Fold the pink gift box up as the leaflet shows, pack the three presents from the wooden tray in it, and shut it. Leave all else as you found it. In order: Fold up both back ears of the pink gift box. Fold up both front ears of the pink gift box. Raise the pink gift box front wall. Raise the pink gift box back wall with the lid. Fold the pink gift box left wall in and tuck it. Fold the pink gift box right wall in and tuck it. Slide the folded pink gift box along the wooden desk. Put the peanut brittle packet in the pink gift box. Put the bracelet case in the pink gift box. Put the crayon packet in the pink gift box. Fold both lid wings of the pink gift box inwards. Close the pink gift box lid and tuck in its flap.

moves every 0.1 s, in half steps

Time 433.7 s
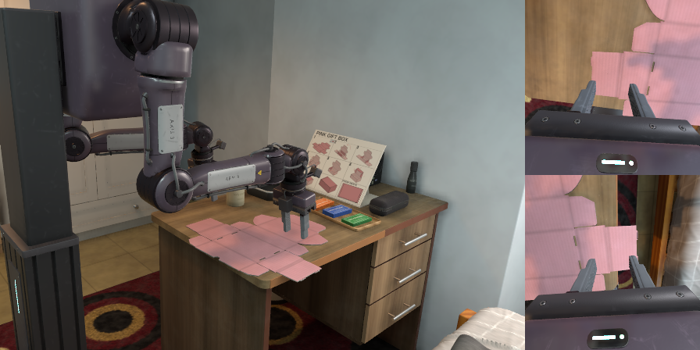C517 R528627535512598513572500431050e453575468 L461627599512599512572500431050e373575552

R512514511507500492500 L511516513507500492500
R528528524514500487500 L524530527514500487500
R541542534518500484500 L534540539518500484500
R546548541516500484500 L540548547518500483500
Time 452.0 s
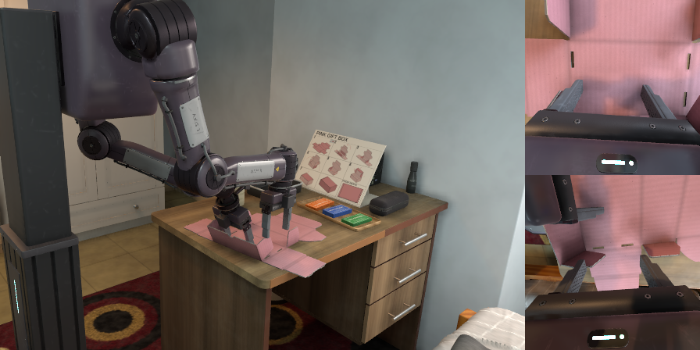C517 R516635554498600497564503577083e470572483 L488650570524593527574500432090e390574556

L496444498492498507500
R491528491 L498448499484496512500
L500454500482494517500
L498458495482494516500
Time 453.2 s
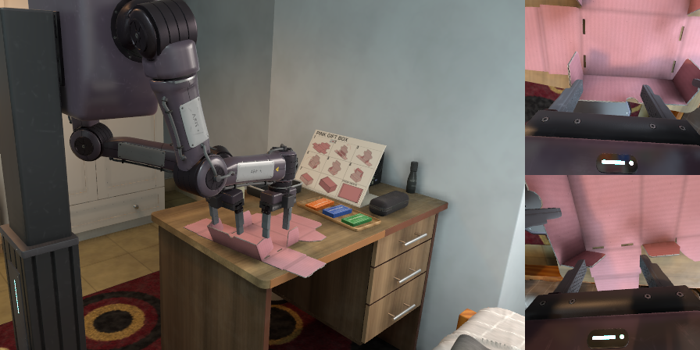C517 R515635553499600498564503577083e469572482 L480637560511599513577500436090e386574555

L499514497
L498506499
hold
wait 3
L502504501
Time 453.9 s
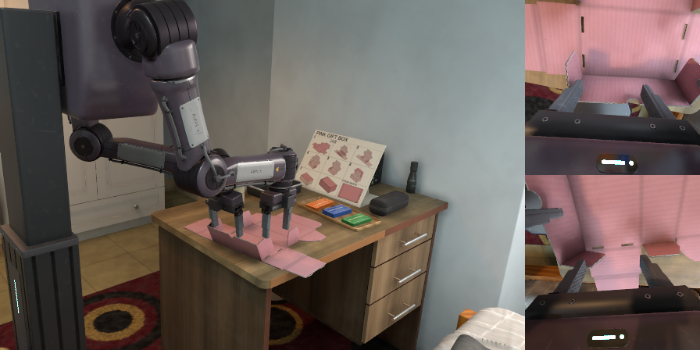C517 R515635553499600498564503577083e469572482 L480638560511599513577500436090e386574554

hold
L503502499
hold
hold
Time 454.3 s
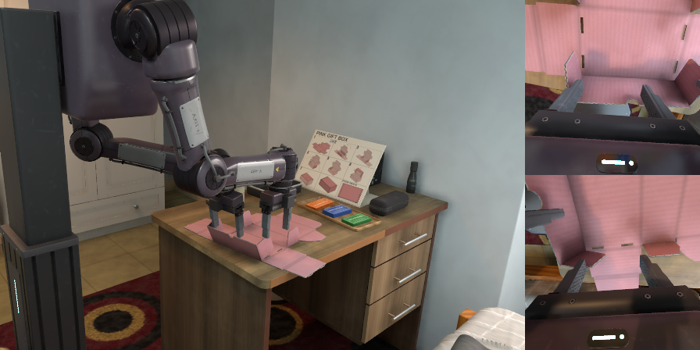C517 R515635553499600498564503577083e469572482 L480638560511599513577500436090e386574554

hold
R495504493505498496500 L522518526508496493500
R491482488505496496500 L545534552514494487500
R479478472506496497500 L541546550517496486500
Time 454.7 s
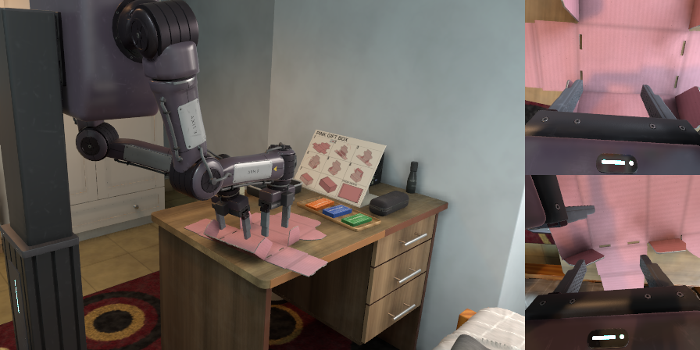C517 R514632552500600499563501578084e467573481 L486643567516597520578500438090e389574555

R458488448 L526552532517500486500
R449500436 L508544514512500491500
R452504442 L499530502
R473506467 L498522499
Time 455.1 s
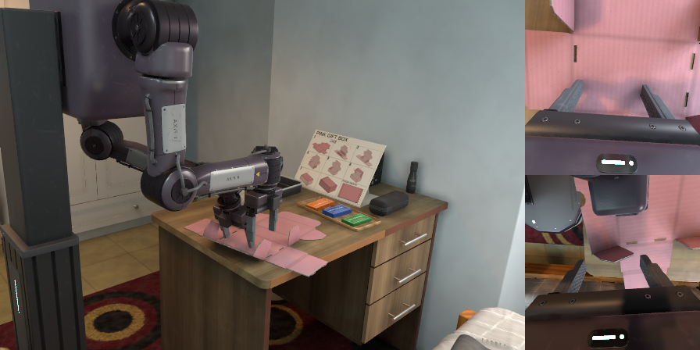C517 R504631539500600500562500578084e455575470 L489651570521594527579500438090e392573555

R491506491 L500520500
L499524502
L499528502
L499530502
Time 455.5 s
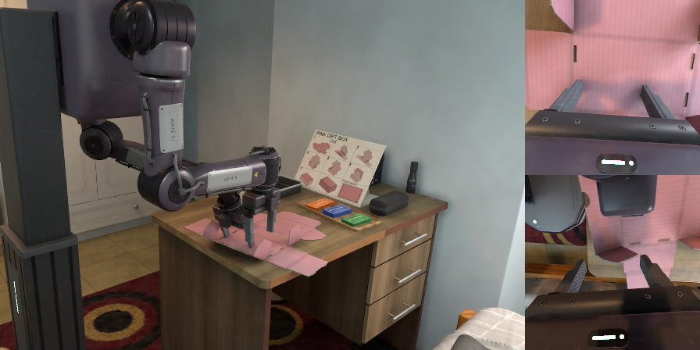C517 R504631539500600500562500578084e454575469 L489651570521594527579500438090e393573555

hold
hold
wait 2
R505506503
hold
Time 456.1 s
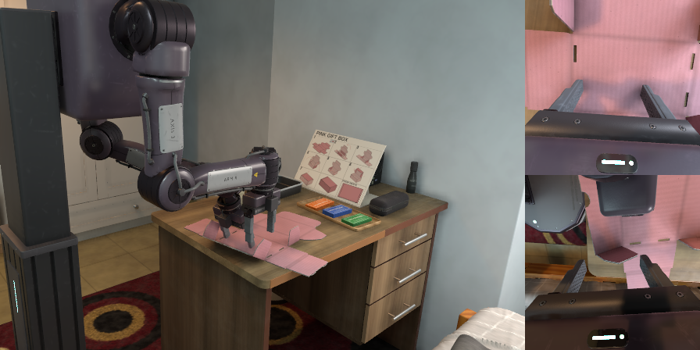C517 R504632539500600500562500578084e455575470 L489651570521594527579500438090e393573555

hold
hold
R513522509500496500500
R520540518500494500500
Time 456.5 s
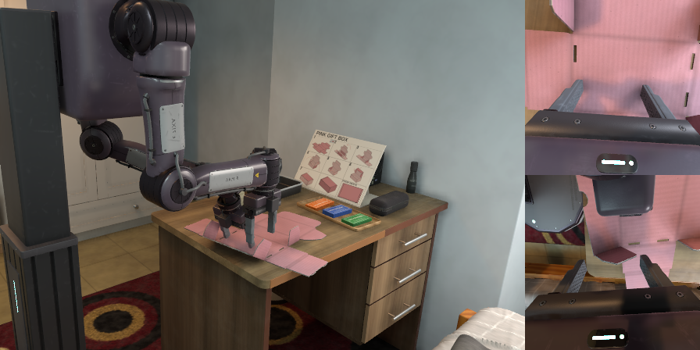C517 R505633540500600500561500579084e457575470 L489651570521594527579500438090e393573555

R515540510
R504532500
R505522503
R511512513
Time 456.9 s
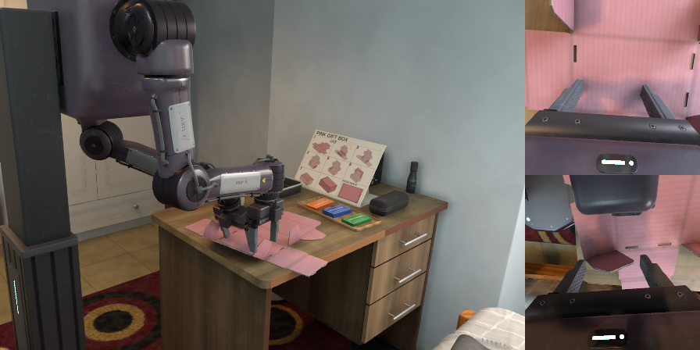C517 R507640541500600500560500580084e462574469 L489651570521594527579500438090e393573555

R515500522
R520492527
R526490537
R530496541
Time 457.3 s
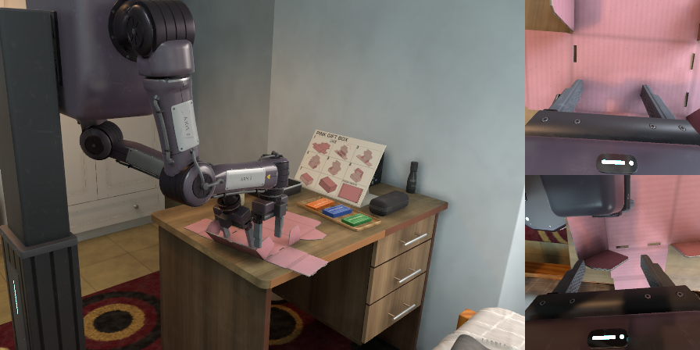C517 R510637545500600499560501580086e465574475 L489651570521594527579500439090e393573555

R532504545503500499500
R532514545
R527522538
R519526524
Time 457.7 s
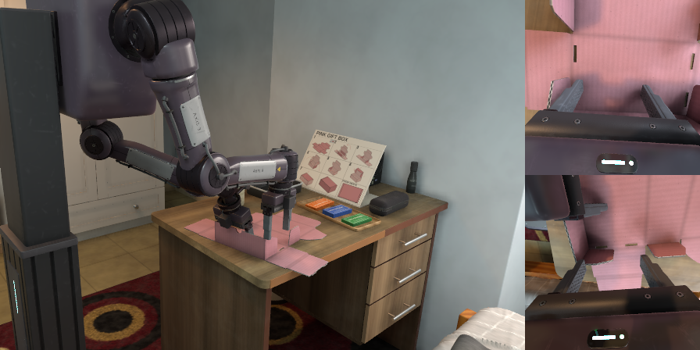C517 R517636554499600498559502580084e472571483 L489651570521594527579500439090e393573555

R509524512
hold
hold
R504522505 L504496505
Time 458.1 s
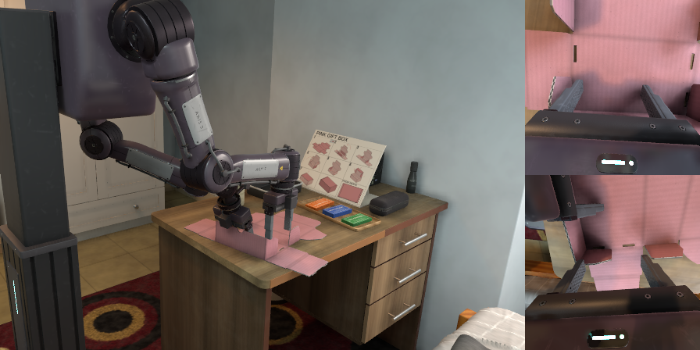C517 R517636555498600496559504580086e473570485 L489651570521594528579500439090e393573555

R503520504 L509466509496502503500
L511446508491500504500
L503448504485496510500
L500454500483496514500
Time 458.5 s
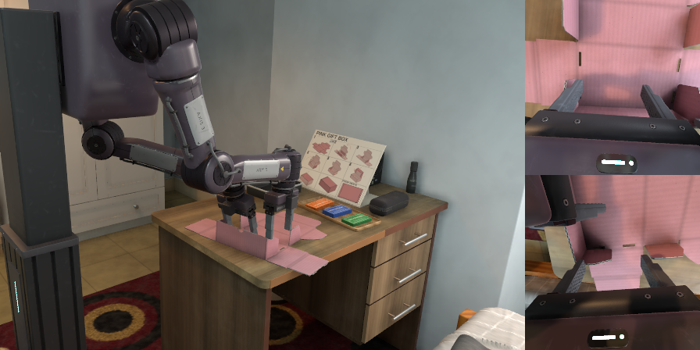C517 R517636555498600496560504580085e473570485 L490641572517596521579500439090e394573556

L497458496483496514500
L483466477489498508500
L468474458
L464494453499500502500
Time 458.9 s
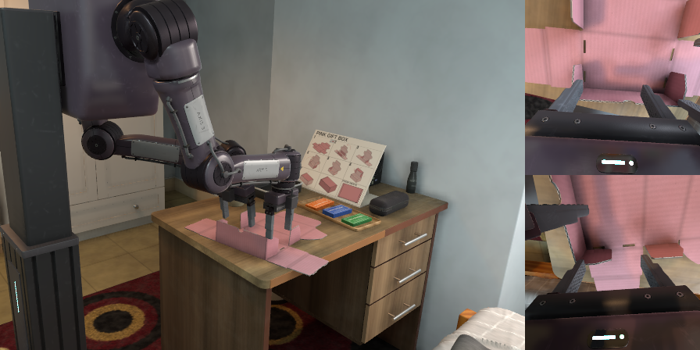C517 R517636555498600497560504580085e473570485 L486633567511598514580499440090e392573555

L473510465
L485520481
L497524494
L499526497
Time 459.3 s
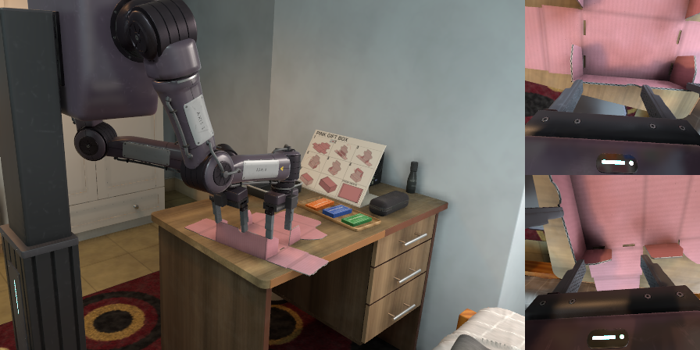C517 R517636555498600497560504580085e473570485 L483635562510599514580500440090e389574555

L499526497
hold
hold
R502496505 L498528499
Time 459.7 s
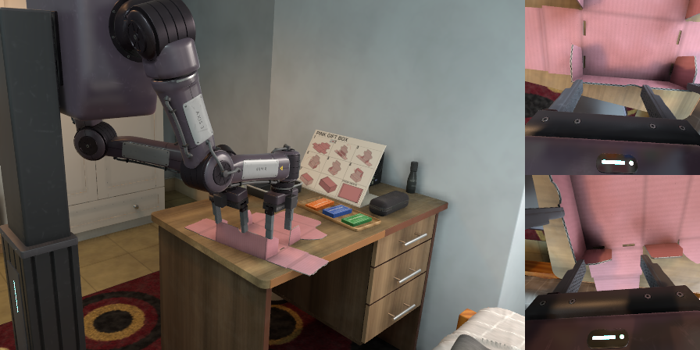C517 R517636555499600497560503580085e473570484 L483635562511598515580500440090e389574555

R504476509 L498530499
R509478509
R512496511504500497492
R530506537507500495500
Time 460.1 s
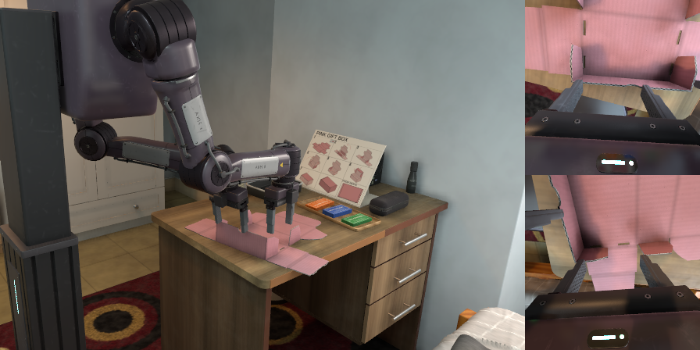C517 R519632557500600500560500580084e473570485 L483635562511598515580500440090e389574555

R546510562514500492500
R551518569515500490500
R545530563515500490500
R532552542
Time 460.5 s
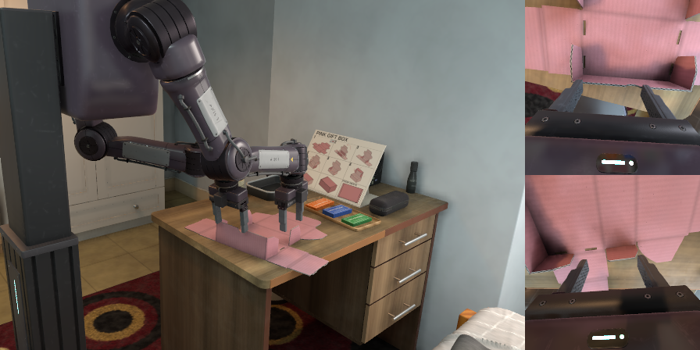C517 R529636571507599509559488580076e484565491 L483635562511598514580500440090e389574555

R515572519504500497500
R506566506
R501548498
R491526491
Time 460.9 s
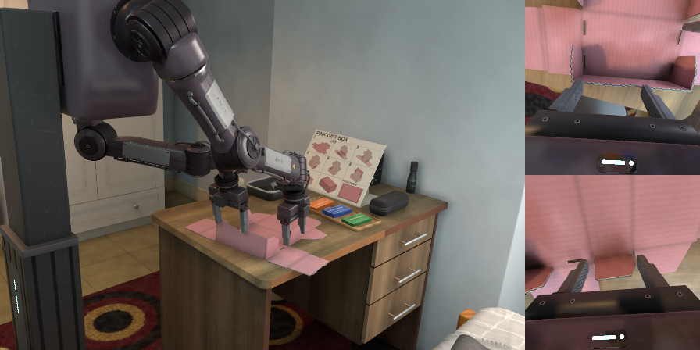C517 R531649573508599511559487579076e487561495 L483635562511598514580500440090e389574555

R484508482
R487498482
R489496483
R488492480
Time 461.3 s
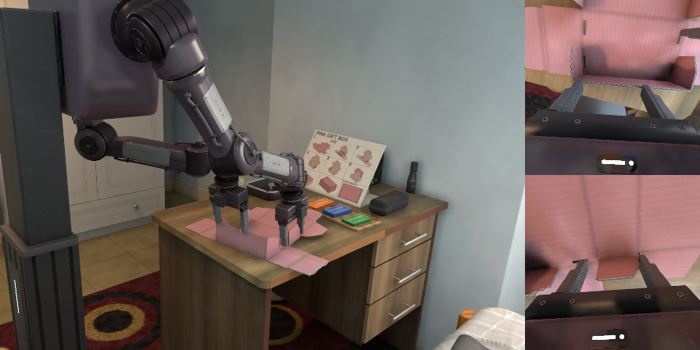C517 R529647572509599512559484579078e486564491 L483635562511598514580500440090e389574555

R486488479
R487496482
R491504488496498503500
hold
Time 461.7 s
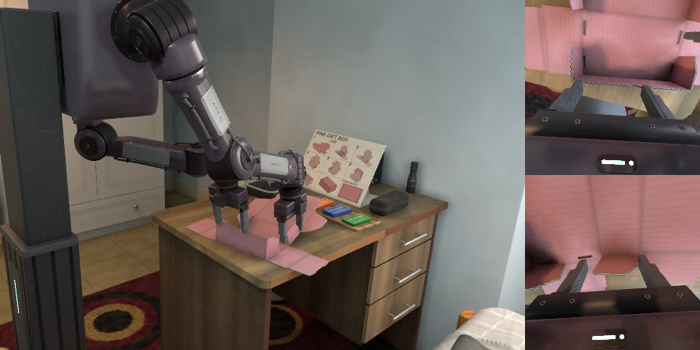C517 R528644570510599513559484579078e485565488 L483635562511598514580500440090e389574555

hold
R488498480493500505500
R480486469489500508500
R477484463485500510500
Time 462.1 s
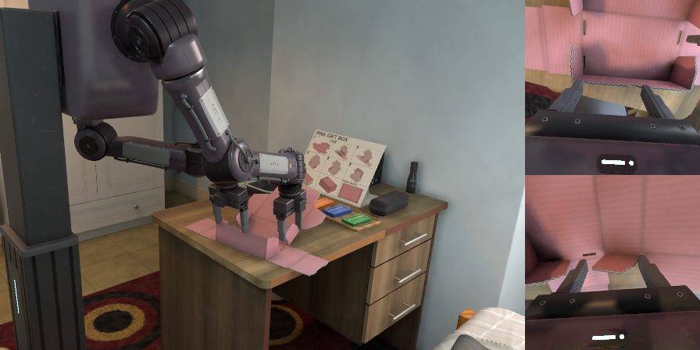C517 R527641568508599510559487579078e483566487 L483635562511598514580500440090e389574555

R473486458483500514500
R469492453481500515500
R469500453481500515500
R478510465485500510500
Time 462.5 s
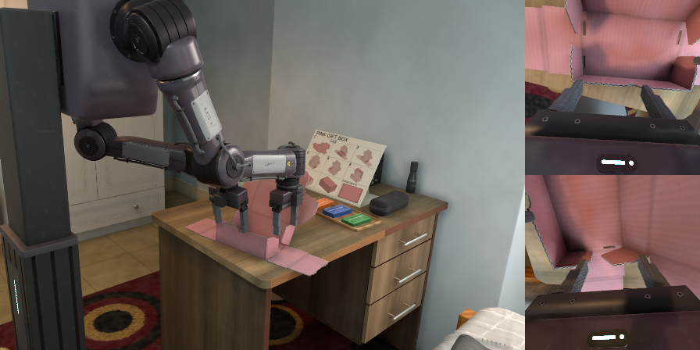C517 R522635561501600501560498580077e478568487 L483635562511598514580500440090e389574555

hold
R495518488
R497518489493500505500
hold
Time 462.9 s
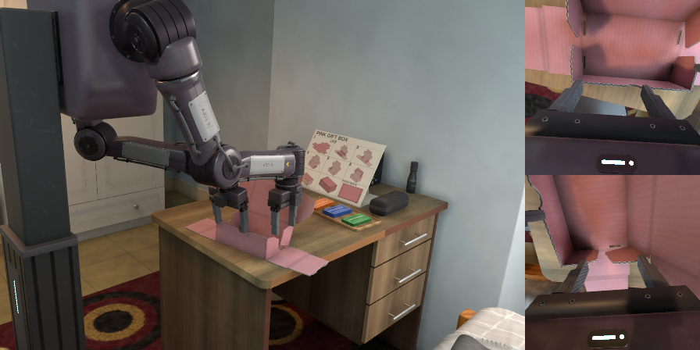C517 R521635560500600500560500580076e478568487 L483635562511598515580500440090e389574555

R493518487493500505500
R484518475489500508500
R476518464485500510500
R475520466487500511500
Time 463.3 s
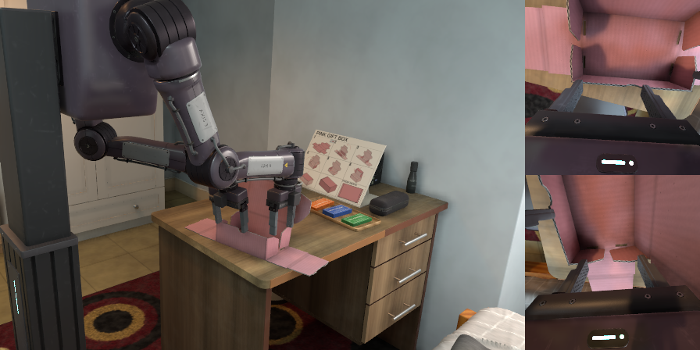C517 R519635557498600496560504580076e475569487 L483635562511598515580500440090e389574555

R482522474
R491526484500500500503
R494528490508500493500
R496526491505498496500
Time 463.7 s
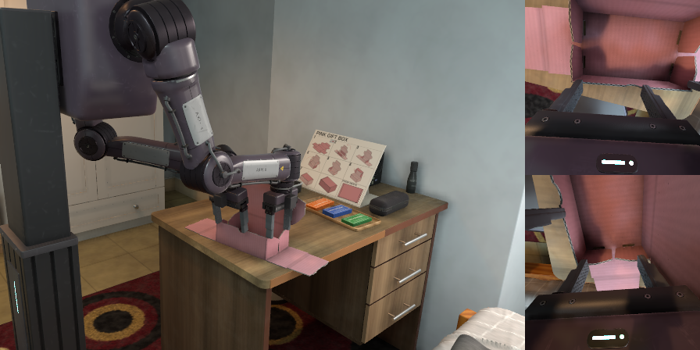C517 R517636555501600500560499580076e473571482 L483635562511598515580500440090e389574555

R496524491
R496524491496500503500
hold
hold
hold
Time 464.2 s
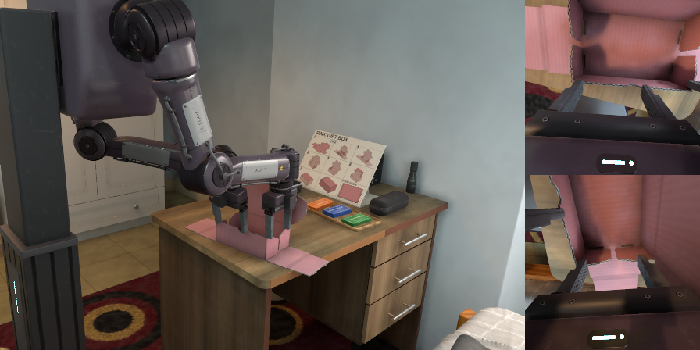C517 R517635555501600501560499580078e473571482 L483635562511598515580500440090e389574555

L501506503
L499488511499500502460
L481480544500498500460
L458484573498498499460
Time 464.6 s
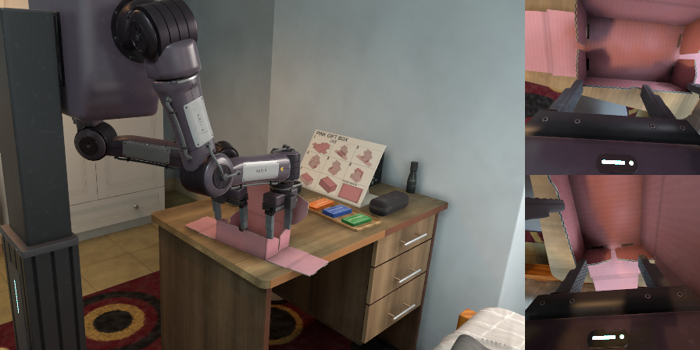C517 R517635555501600501560499580078e473571482 L481632566510598514580500441090e387574557

L443494588
L441500588
L440508586502500501460
L437518582502500501465
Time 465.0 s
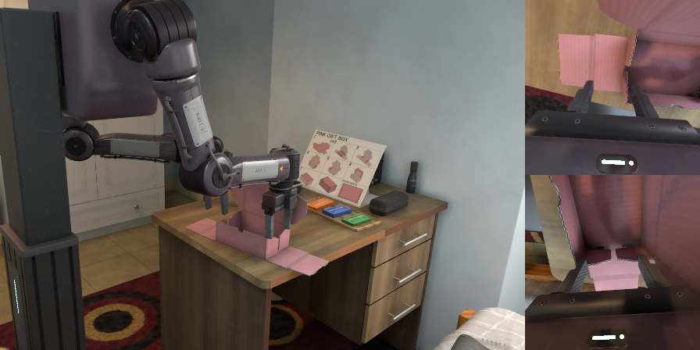C517 R517635555501600501560499580079e473571482 L468632585510599513581500441051e376575555

L436522579
L436526577
L434534571
L435546565
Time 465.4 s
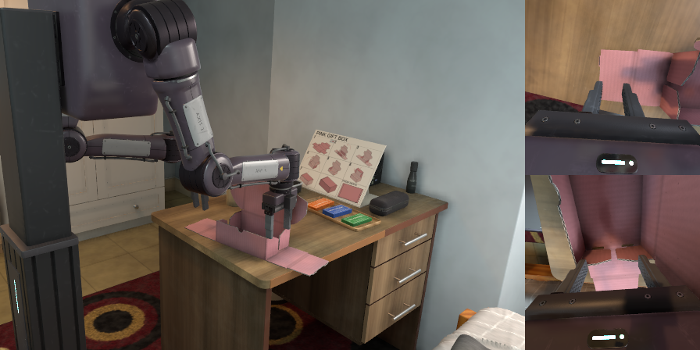C517 R517635555501600501560499580079e473571482 L453637602510599513580500441030e371575548

L447564551
L461576534
L482558517
L495530504
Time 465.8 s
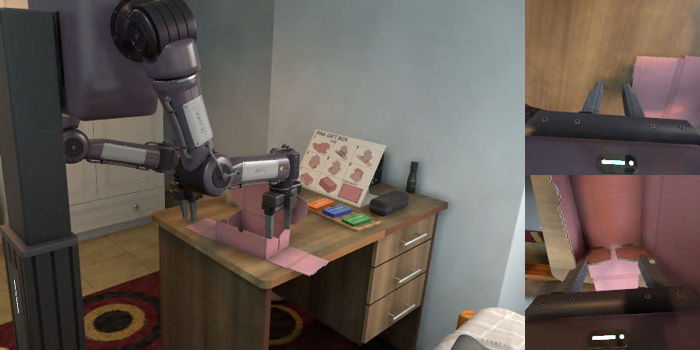C517 R517635555501600501560499580079e473571482 L444651611510599514580500441030e373575546

L501512498
L501506498
hold
hold
L509506491
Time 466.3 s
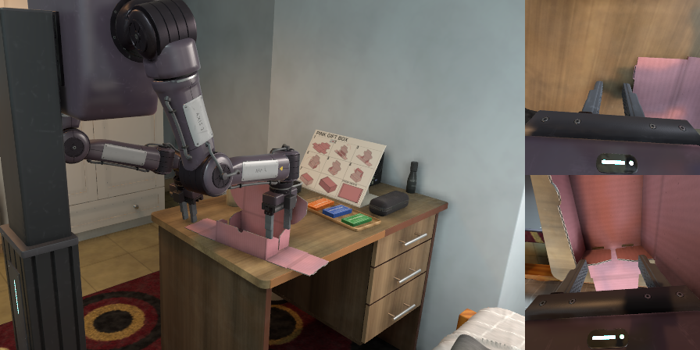C517 R517635555501600501560499580079e473571482 L444652611510598514580500441030e373575546

L517506486
L517504486500502500500
L511502492
L507492495
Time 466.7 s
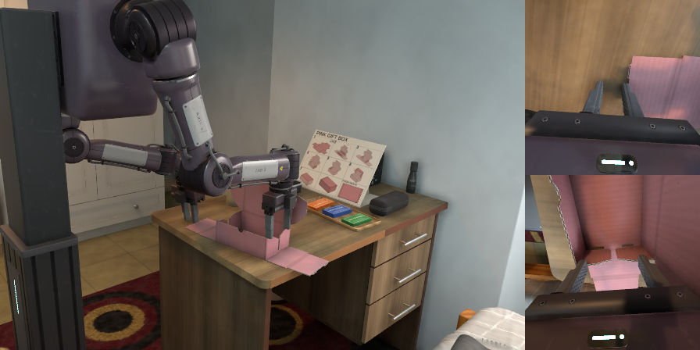C517 R517635555501600500560499580079e473571482 L446652609510598514580501440029e373575547

L507480495
L511472492
L515468490
L518466487
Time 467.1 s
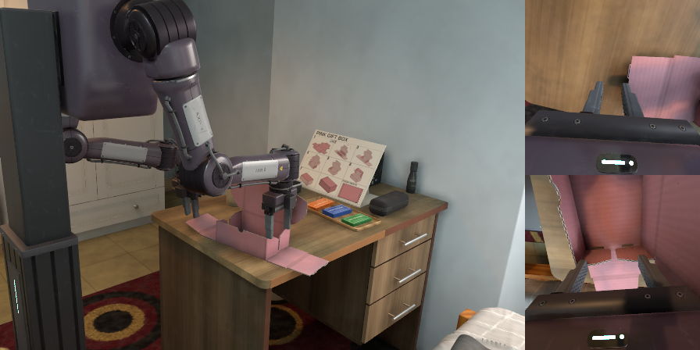C517 R517635555501600500560499580079e473571482 L447646609510599514580501440028e372575547

L520470484
L508494493
L494522503
L485536510
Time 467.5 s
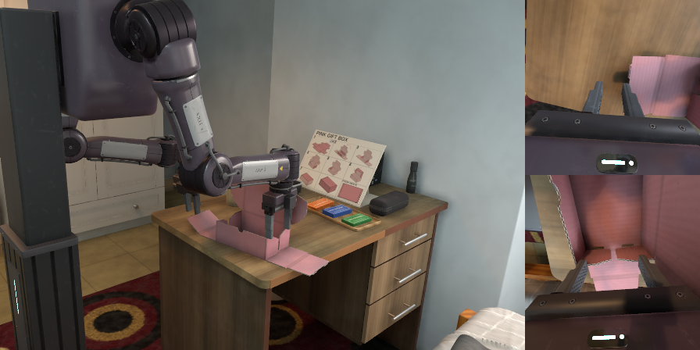C517 R517635555501600500560499580079e473571482 L447644608510598514580501440029e372575547

L484536512
L492534507
L500528500
L505516496
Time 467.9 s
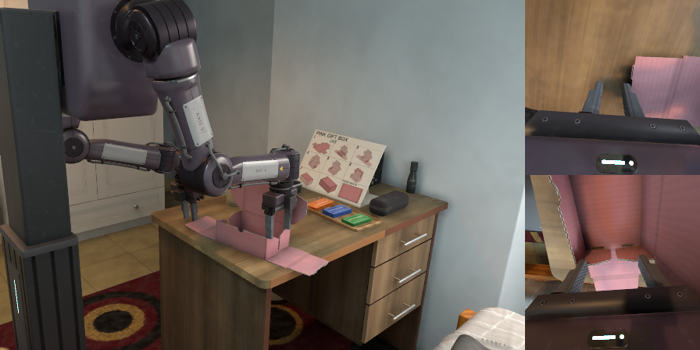C517 R517635555501600501560499580079e473571482 L445651610510599514580500440030e373575546

L511502492
L512486491
L515470490
L520462484
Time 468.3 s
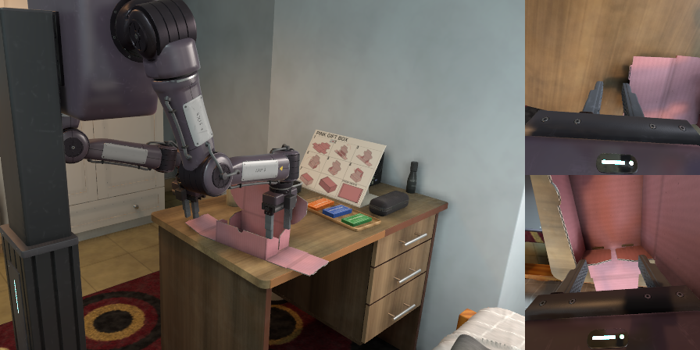C517 R517635555501600500560499580079e473571482 L447648609510599514580500440028e373575546

L527462480
L532468474
L539472471
L543480467
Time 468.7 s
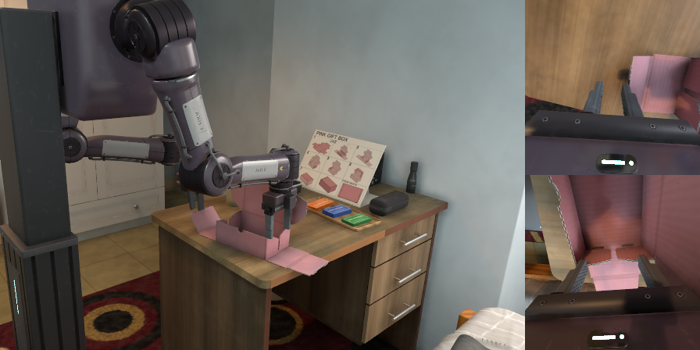C517 R517635555501600500560499580079e473571482 L452639605510598514580500440028e372575548

L546492466
L542500468
R496524491 L534508475500500500530
L506522494
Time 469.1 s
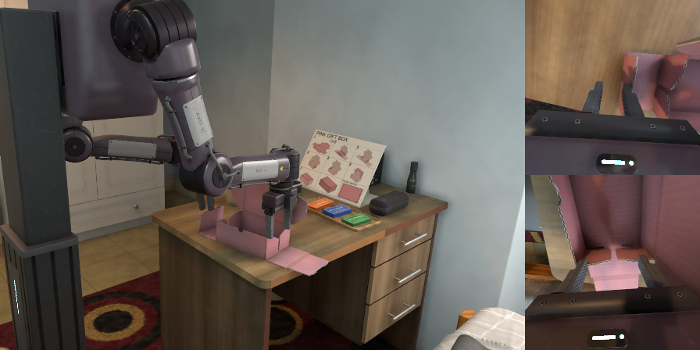C517 R517635555501600501560499580079e473571482 L461638598510598514580500440030e376575551

L481534515
L472540519
L479540514
L490526506
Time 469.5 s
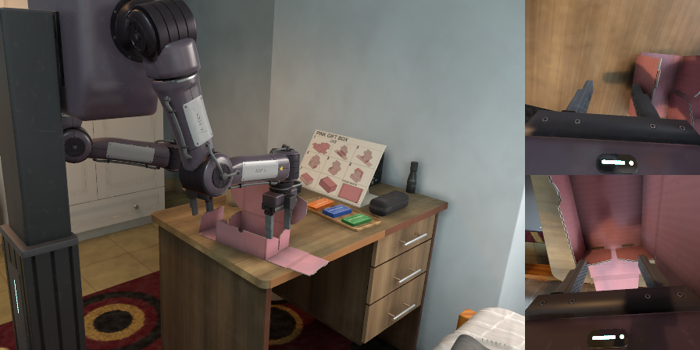C517 R517635555501600500560499580079e473571482 L456646602510599514580500440059e375575549

hold
hold
hold
hold
L495516504
